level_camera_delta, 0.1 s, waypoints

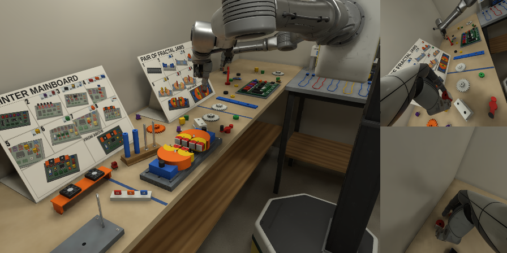R 216 498 1893, -27 95 14, 45 0 89, 21, tips 14 25 134, 16 77 135, 7 47 80, -11 44 71. L 52 349 1038, 0 100 0, 5 0 -100, 11, tips 15 -31 134, 17 -67 136, 7 -48 69, -11 -47 61. Base. Camera 533, 0 45 89, 100 0 0

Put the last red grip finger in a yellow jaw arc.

R500511500500499500494t501504500i500494500m500500500r500500500 L500500500500500500489t497492498i501508498m500500500r500501501 B500500501
